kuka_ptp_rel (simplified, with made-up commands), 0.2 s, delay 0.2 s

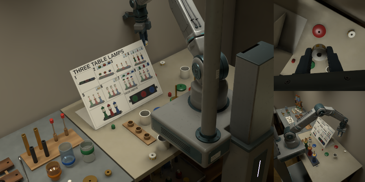R joints 17 48 6 76 -9 60 -39, 646 -147 996, -8 -4 -100, 52 -85 0, 29. Torso joints 607. Base. Camera -732 907 1899, 67 -47 -57, -62 -78 -7

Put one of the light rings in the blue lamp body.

PTP_REL {A1 3.43, A2 -1.78, A3 -1.54, A4 2.75, A5 0.77, A6 -1.03, A7 0.08}
GRIP(18.7)
